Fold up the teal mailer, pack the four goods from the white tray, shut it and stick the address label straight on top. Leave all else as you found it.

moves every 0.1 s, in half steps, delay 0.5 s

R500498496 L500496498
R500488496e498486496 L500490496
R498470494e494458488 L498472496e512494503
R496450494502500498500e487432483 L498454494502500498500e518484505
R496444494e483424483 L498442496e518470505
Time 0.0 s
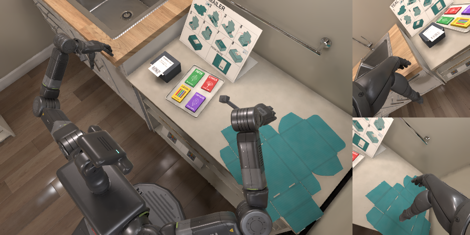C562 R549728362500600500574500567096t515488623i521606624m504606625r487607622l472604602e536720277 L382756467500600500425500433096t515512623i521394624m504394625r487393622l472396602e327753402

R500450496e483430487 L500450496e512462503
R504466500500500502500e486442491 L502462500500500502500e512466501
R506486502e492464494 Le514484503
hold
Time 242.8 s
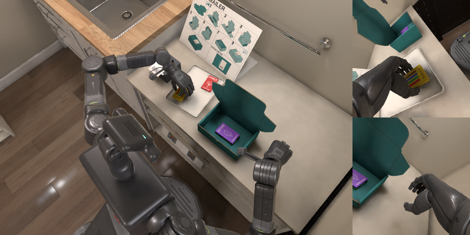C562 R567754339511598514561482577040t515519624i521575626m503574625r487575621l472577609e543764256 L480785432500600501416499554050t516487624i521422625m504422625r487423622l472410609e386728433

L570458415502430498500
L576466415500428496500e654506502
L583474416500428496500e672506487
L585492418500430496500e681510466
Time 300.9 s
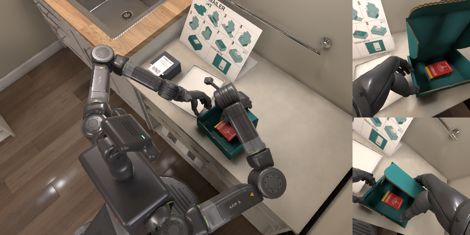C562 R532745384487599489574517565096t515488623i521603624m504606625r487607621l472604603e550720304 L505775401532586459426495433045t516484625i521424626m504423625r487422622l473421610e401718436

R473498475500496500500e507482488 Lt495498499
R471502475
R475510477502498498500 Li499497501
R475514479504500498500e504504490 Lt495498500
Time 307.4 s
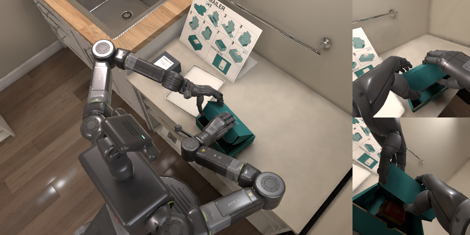C562 R523762377543581540559441555052t516518624i520586625m504585624r487583621l473583609e551727299 L513757394528587459410509458075t514498624i521408625m504408626r487408622l472406608e405711436

L502496500492508502500i500501500m500500499r500500499l500503500
L500496500494508502500t500497500i500499500m500499499r500501499
Rt499523495i500481498 L500496500494508500500l500501500
Rt499521496 Lt500494500i500504500m500504500l500503500
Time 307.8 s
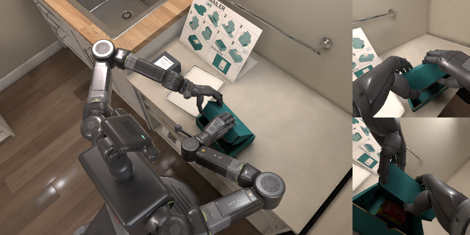C562 R523762377544581540559441554052t516519624i521586625m504585625r488583621l473583609e551727299 L512757394527587458409509459064t515493624i521414625m504414626r487413622l472412609e405711436

Li500505499m500505500l500502500
Rt498519497i500483499m500488499 Lt500495499i500505499m500505500l500505500
Rt498518497 Lt500495499i500504500m500505500l500505500
Ri500484499 Lm500506499r500501500
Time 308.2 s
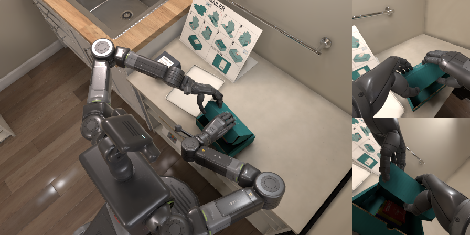C562 R523762377544580540559441554051t516520623i521586625m504585625r488583621l473583609e551727299 L512756394524585452407506464054t515486624i521417625m504416625r487416621l472417609e405709436

R502504498494502506500t499510499i500492500m500494500r500497500 Ll500503500
R504496500492504508500t500501500i500500501m501500500r500501500 L498500496502500498500t500496500i500503500
R502494498t500500499i500501500m500501500l500501500 L496504494504502494500m500505500
R500496494496498504500t500500499i500501500m500501500r500502500l500502500 L494508494508502492500t499497500i500502500
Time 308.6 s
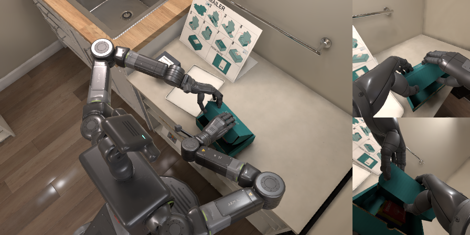C562 R523762377544581540559441554052t515518624i521586625m504585625r488583621l473583609e551727299 L513756394523584451407506465047t515482624i521422625m504418625r487417621l472421609e405709436

R495502488500492502500t500501500i500502500m500502500r500502500l500503500 L494512492510502490500t498499500
R495504484500488500500t500500501i500503500m500503500r500503500l500503500 L494514490511502488500t497499500i500501500
R493506482498484504500t499490501i500507500m500508500r500508500l500506499 L494516492511502486500t497500500m500503500
R493502482494484506500t499485500i500508500m500509500r500508500l500507499 L494516492511502486500
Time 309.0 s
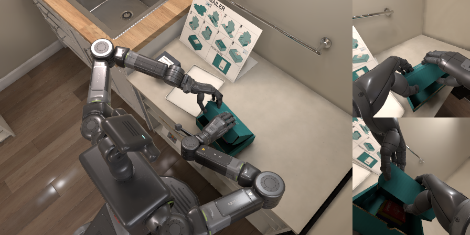C562 R523762377543582538561443555056t515515624i521587626m505586625r488584621l473583609e551727300 L512756394524584452407507465045t516481624i521423625m504419625r487418621l472425609e404709436

R495502484488484510500t499485499i500505500m500505500r500506500 L494516492511502486500t497500500
R493500484485484513500t500494499i500501500m499500500e515478467 L494514492511502484500
R495500484485484513500t500501500i500497500m500498500l500502499e513474467 L494512492511502484500i500499500
R495498486485486513500 L494512494509500488500
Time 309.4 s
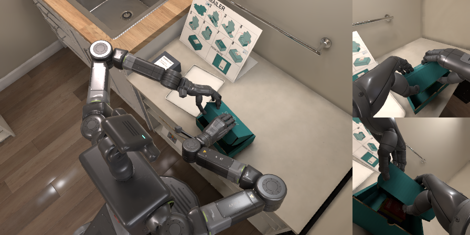C562 R522763376540583539559444558063t516511624i521590625m504589625r488587621l473588609e552727297 L512758393530585457407516467046t517483624i521423625m504421626r487418621l472425609e402711436

R498496490486492511500 L494508494508500492500t499499500
R498496494492496506500
Rl500499501
hold
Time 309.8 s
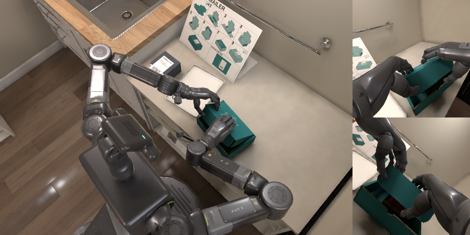C562 R521764373530588537555452568083t515497624i521596625m504595625r487594622l473594607e555725291 L511761393538584462409528470047t516485625i521424625m504421626r487418621l472425609e399716436

Rl499500500
Rl500501500 L500502498500500498500t498497500i499501500
R496502496498502502500 L500506498504500494500t498491499i499503500r500501500
R492504492496504502500 L498512496506500490500
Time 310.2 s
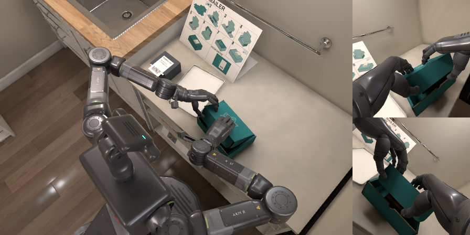C562 R520764371523592532554461574079t515500624i521594625m504594625r487594622l473595607e556722287 L510762392542584466410533471048t516485625i521423625m504422626r487418621l472425609e397720436

R488508491496504504500 L494516492509500488500t499491499i500503500m500503499l500501500
R490510490496502504500 L492518490509500486500t499493499i500504499m500504499l500502500
R492512492496502504500 L492520490511500484500m500505499r500501500
R492512492496500502500 L492520490511500484500
R492510492496500502500 L492520492509500486500t499496499i500501500m500504499
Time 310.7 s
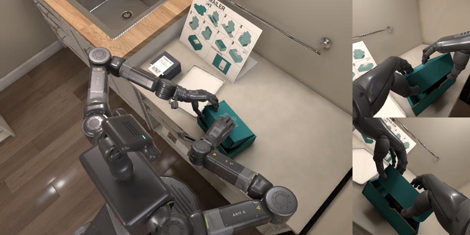C562 R520764371523592531554461574079t515500624i521594625m504594625r487594622l472595607e556722287 L510762392543584466411534471046t516484625i521424625m504421626r487418621l472425609e397721436

R494510492496500502500 L492518492509500486500t499497499m500503499e486530491
R494508494496500502500 L494518492509500488500t499498500
R494510494496500504500 L494520492509500488500t499497500
L496518494t498495500i500506500m500506500r500501500
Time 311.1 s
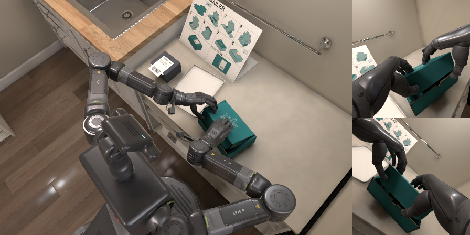C562 R518766370521593528557465574079t515500624i521594625m504594625r487594622l473594607e556723288 L509766392551581471414544473044t515482624i521425625m504421626r487419621l472427609e394728435

R498508496i501496501 Lm500507499
R502500500498500500500
Ri500499500 Lt499494499
Ri500501500 Lt499494499i500502499
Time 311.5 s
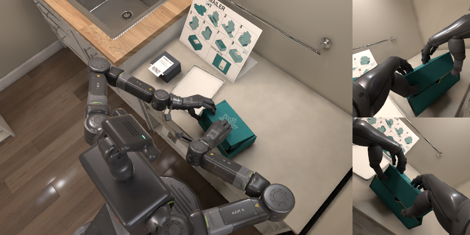C562 R516768369520594526557467575080t515500624i521596625m504594625r487594622l473594607e555724289 L508768391559577477419554476045t516481624i521423625m504420625r487419621l472427609e391734433

Lt499496500i500501500m500503500
R500500498 L494490498t499498500
R500502498500504500500 L484474497t499499500i501500500
R498508498500506500500 L474460495t499498500i500502500m500503500l500501500
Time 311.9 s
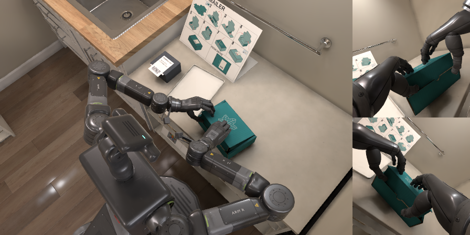C562 R516769369519595524558469575079t515500624i521593626m504594625r487594622l473594607e555724289 L507771390561576478421557478042t515481624i521426626m504422625r487420621l472427609e390737432

R492516496498508502500 L468454495t500502500i500497500m500499500r500503500l500494500
R488522495498508502500 L461466516504496496500t501503500
R488526493e495514514 L450488552511484488500
R492524494i500498500 L440510585517474481500
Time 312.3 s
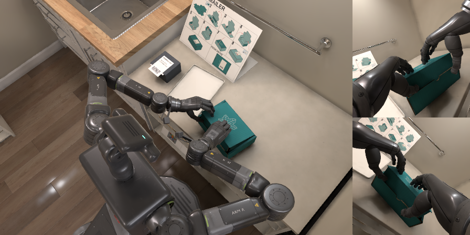C562 R516769369519595524558469575079t515500624i521594626m504594625r487594622l473594607e555724289 L507770391561576478421557478040t515481625i521426626m504424625r487420621l472427609e389737432

R494524494i500497500 L432518595521468479500
R494520494 L428520593521468481500
R494520494 L424520587519468481500
R498516494m500498501 L419520583517468483500
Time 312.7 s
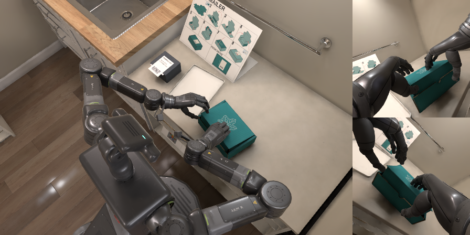C562 R515773368519596523562470572080t515500624i521596625m504595625r487594622l473594607e554728293 L499763394564575483424560476044t515482625i521424626m504424625r487423621l472422609e379731430

R498512496 L415518578517468485500
R500508498 L411518572516468489500
R500508498i500501500 L407518566516468491500
Ri500501500 L402518560514468493500
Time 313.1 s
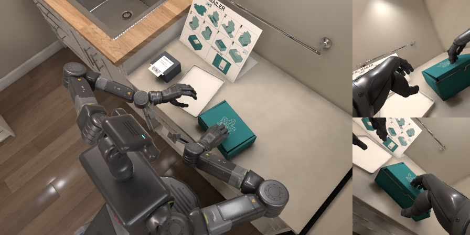C562 R513777368519596522562470572080t515500624i521594625m504595625r487594622l473594607e553729293 L488766412574568504436571471044t515483625i521423626m504424625r487423621l472421609e367729425

Rm500497500 L398518558514468495500
L396518554514468497500
L394516552512468501500e483474483
L396514556510470504500e483472483
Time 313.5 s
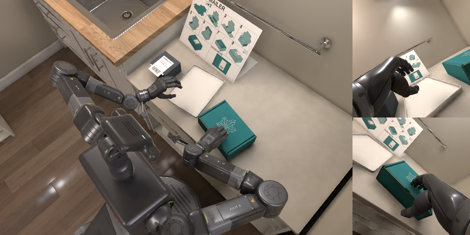C562 R513779367519596522562470573079t515500624i521593625m504595626r487594622l473594607e553731293 L471770428576559526450580467044t515483625i521423626m504424625r487423621l472421609e358721421

Rm500497500 L403510564508474506500
R502502498 L424510555506482508500
L459504534
hold
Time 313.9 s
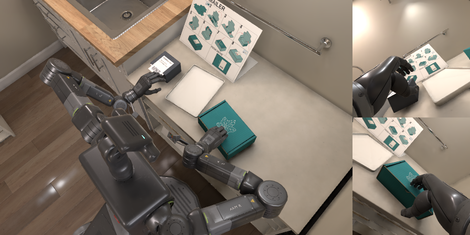C562 R513780367519596522562470573080t515500624i521594625m504595626r487594622l473594607e553732293 L452773439571553546460584465044t515483625i521423626m504424625r487423621l472421609e355713418

hold
hold
Rm499497500
hold
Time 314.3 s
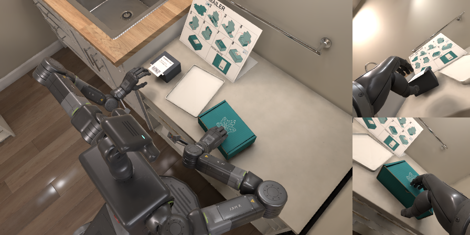C562 R513780367519595523562470573079t515500624i521594625m504594625r487594622l473594607e553732293 L434775451561553559462585463044t515483625i521423626m504424625r487423621l472421609e352707415

hold
L504498498
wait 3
R502474498t500503500i500498500m500496500r500497500l500497501e502480504 L510500510t500496500i500503500m500503500r500502500l500502500
R502448498t500505500i500495500m500495500r500495500l500495502e504464506 L521504519t500494500i500505500m500505500r500508500l500504500
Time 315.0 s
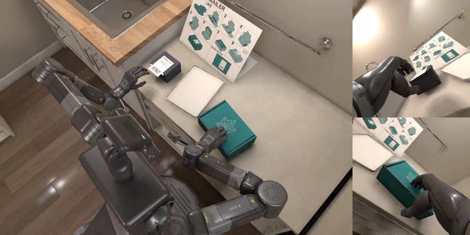C562 R513780367519595523562470573079t515500624i521594625m504594625r487594622l473594607e553732293 L434775452561553559462585463044t515483625i521423626m504424625r487423621l472421609e352707415

R502426500t500505500m501495500r500495500l500495501e504454506 L527508527i500505500m500505500r500505500l500504500
R506428502498498502500t500505500i500495500m500495500r500495500l499496500 L527508527t500495500i500506500m500505500r500505500l500504500
R536440508486484511500t500505500i500495500m500495500r500495500l499496500 L525506525t500496500i500505500m500505500r500504500l500505500
R571454515475468519500t500505500i500495500m500495500r500495500l499495500 L525502521t500495499i500503499m500501499l500505500
R597462520469458525500t500505500i500495500m500495500r500495500l500495500 L525500519t501484496i500508498m500504499
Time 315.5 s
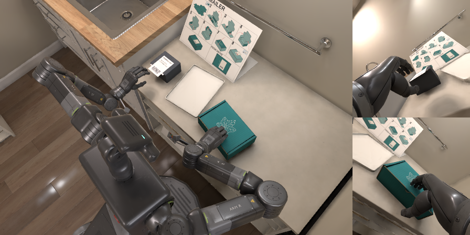C562 R513779367519596522562471573077t515500624i521593625m503592625r488594622l473593608e553731293 L435776452561553559462585463043t515482625i521424626m504424625r487423621l472422609e352707415

R601464522471454529500t500505500i500495500m500495500r500495500l500495500 L525498519t500497499i500502500m500501500
R601462524471454529500t500505500i500495500m500495500r500495500l500495500 L515500513t500493498i500505499m500503499
R599462526471456529500t500504500i500495500m500495500r500495500l500495500 Lt499508502i500497501m500500501
R599464526471456527500t500504500i500495500m500495500r500495500l500495500
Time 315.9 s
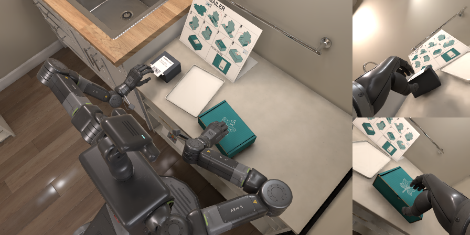C562 R516766368515597518559477578063t515508624i521586625m504585625r488586622l472585609e557720285 L440778458561553559462585463028t515475625i521432626m504432625r487432621l472429609e354713417

R591466524473458527500t500504500i500495500m500495500r500495500l500495500
R559478514483470519500t500504500i500495500m500495500r500495500l500495500
R526488505t500504500i500495500m500495500r500495500l500495500
Rt500504500i500495500m500495500r500495500l500495500
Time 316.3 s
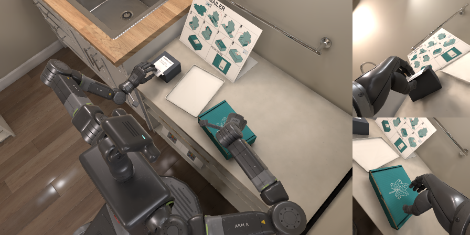C562 R534759371494600498535504594050t515514624i521579625m504578625r488580622l472578609e558713276 L444778461561553559462585463015t516466622i521437624m504434624r487433621l472431609e355715418

Rt500504500i500495500m500495500r500495500l500495500
Rt500505500i500495500m500495500r500495500l500495500
R500500498t500505500i500495500m500495500r500495500l500495500
Rt500505500i500495500m500495500r500495500l500495500
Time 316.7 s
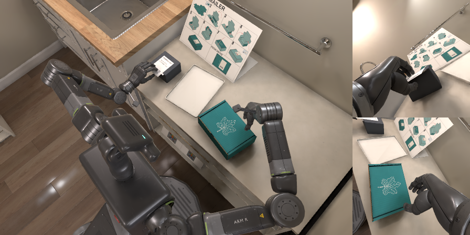C562 R548754375481596480510522597039t515518624i521573625m504572625r488573622l472572609e557713283 L444778461561553559462585463025t515473624i521434625m504433626r487433621l472431609e355715418

R500502498t500505500i500494500m500495500r500495500l500495500
Rt500505500i500494500m500495500r500495500l500495500
Rt500505500i500494500m500495500r500495500l500495500
Rt499505500i500494500m500495500r500495500l500495500
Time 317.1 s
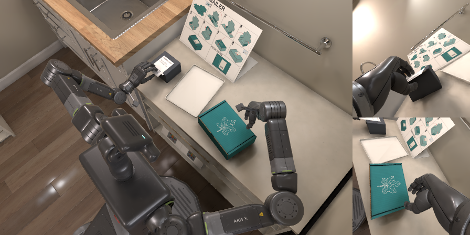C562 R549754375481596480510522597029t515523624i521567626m504566625r488567622l472566609e557712283 L444778461561553559462585463025t515473624i521434625m504433626r487433621l472431609e355715418

Rt499505500i500494500m500495500r500495500l500495500
Rt500505500i500494500m500494500r500495500
Rt500505500r500495500 Lt500499500i500501500m500502500l500502500
Rt500505500i500497499r500496500 Lt500495500i500505500m500506500r500504500l500506500
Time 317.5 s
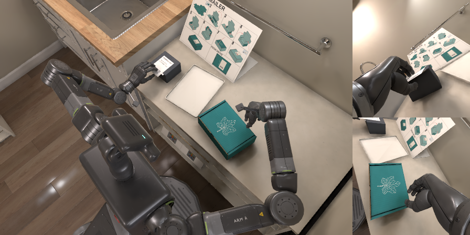C562 R549754375481596480510522597016t516529624i521560626m504560625r488561622l472559609e557713283 L444778461561553559462585463025t515473624i521434625m504433626r487433621l472431609e355715418

Rt500505500
Rt500505500 Lt500495500i500505500m500506500r500504500l501506500
Rt501512495i499493497m500497498 Lt500496500i500505500m500506500r500504500l501506500
Rt503525488i498486494m501493496 Lt500496500i500505500m500506500r500504500l500506500
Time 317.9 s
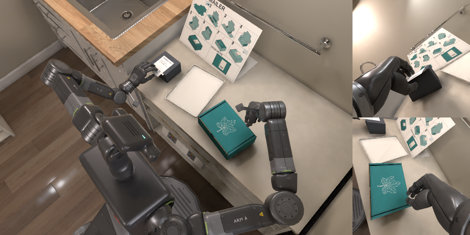C562 R549754375481596480510522597003t515535625i521553626m504553626r488555622l472553609e557713283 L444778461561553559462585463025t515473624i521434625m504433626r487433621l472431609e355715418

Lt500496500i500505500m500506499r500504500l500506500
Rt503513494i500490496m500497498 Lt500496500i500505500m500501499r500505500l500506500
Rt502503499i503494499m500499500 L498498498t500496500i500506500r500505500
Rt501499500i503497499m499500500 Lt500495500i500501499r500505500
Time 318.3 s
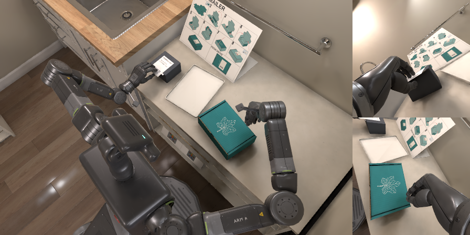C562 R549754375481596480510522597000t515541625i521551626m504551625r488551622l472553609e557713283 L444778461561553559462585463013t515468624i521439625m504441626r487437621l472438609e355715418

Lt500495500r500505500
Lt500496499i500504499r500505500l500501500
Lt500495498i500508499m500502500r500505500l500503500
R500498498m501500500 Lt500490496i499510498m500503499r501502499
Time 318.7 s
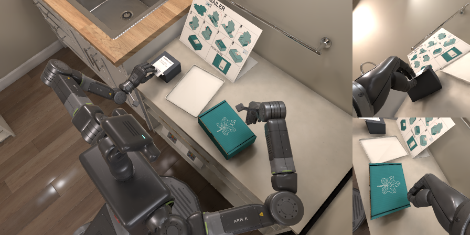C562 R549754375481596480510522597000t514544623i519552626m504549624r488551622l472553609e557713283 L444778461561553559462585463004t515463624i521445626m504444626r487443621l472446610e355715418

Lt501486495i499509497r501503499
hold
Lt501488496r500502499
hold
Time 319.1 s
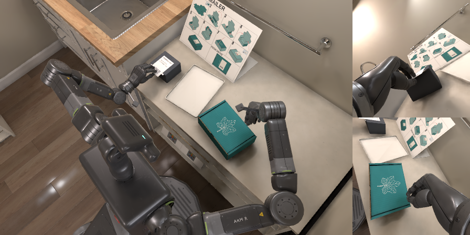C562 R549754375481596480510522597000t514541623i521551625m503549625r488551622l472553609e557713283 L444778461561553559462585463003t515462625i521445626m504444625r487447622l472447609e355714418

hold
L502486498
L502472498
L502460498
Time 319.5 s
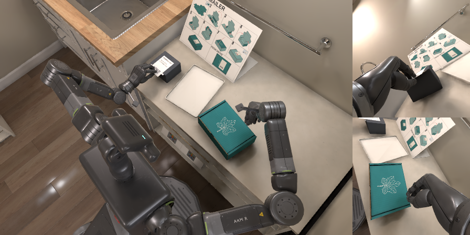C562 R549754375481596480510522597000t515541623i521551625m504550625r488551622l472553609e557713283 L444777461561553559462585464000t516461624i521447626m504446625r487449622l472450609e355714418

L500456496
L496440494
L494424492
Rt501502499 L494414492t501493497m500503498
Ri499497499 L496414490
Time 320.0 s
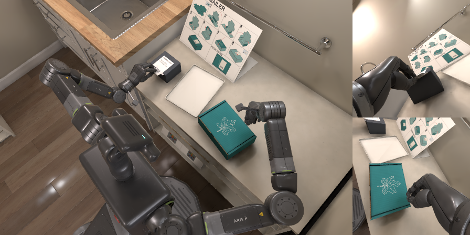C562 R549754375481596480510522597000t515541623i521551625m504550625r488551622l472553609e557713283 L444774461561553559462585463000t516459624i521447626m504446625r487449621l472450609e354712417

L496414492
L496420492
L496444494
hold
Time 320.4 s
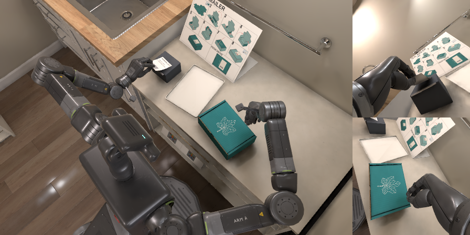C562 R549754375481596480510522597000t515541623i521551625m504550625r488551622l472553609e557713283 L443763461561553559462585463000t515458624i521448626m504445625r487450621l472450609e351705414

hold
hold
L538498492500502500500
L576498487500504500500
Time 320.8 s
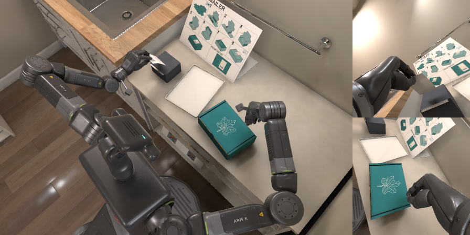C562 R549754375481596480510522597000t515541623i521551625m504550625r488551622l472553609e557713283 L442748460561553559461585463000t515459623i521448626m504446624r487450621l472450609e347694406

L599500478500506500500
L601502472500506500500
L597500464
L594500458500506498500
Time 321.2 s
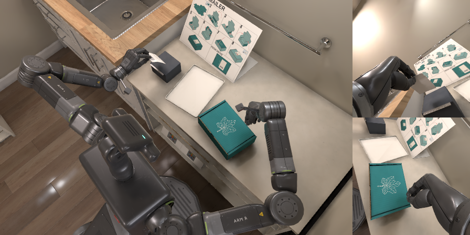C562 R548754375481596480510522597000t515541623i521551625m504550625r488551622l472553609e557713283 L442747460561553559462585463000t515459623i521448626m504446624r487450621l472450609e347692405

L592500454
L590500448502506500500
L586500444502506500500
L584500440502506500500
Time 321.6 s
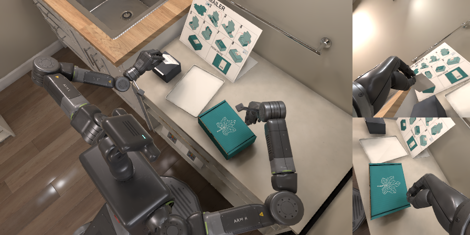C562 R549754375481596480510522597000t515541623i521551625m504550625r488551622l472553609e557713283 L460747455563554556460584464000t515459623i521448626m504446624r487450621l472450609e351703413

L581502437500506500500
L577502433500506500500e581578523
L575502429500506500500e587572518
L573502427500506500500e591568512
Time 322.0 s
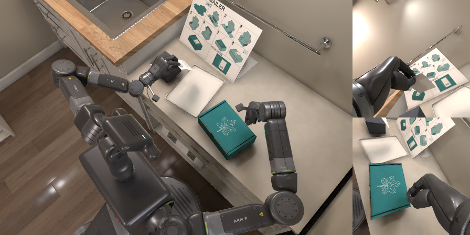C562 R549754375481596480510522597000t515541623i521551625m504550625r488551622l472553609e557713283 L478748447565553555459585466000t515459623i521448626m504446624r487450621l472450609e360720421

L569502423500506500500e594570502
L567502421500506500500e596566496
L563502417502506500500e596560492
L561502417502506500500e597554486
